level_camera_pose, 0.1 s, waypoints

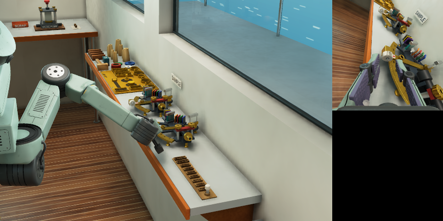R -49 724 1541, 6 41 91, 85 -50 17, 34. Base. Camera 776, 0 38 92, 100 -1 0
R488681635506541591585450517034 B500500500

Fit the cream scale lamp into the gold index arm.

R488681633506541591585450517034
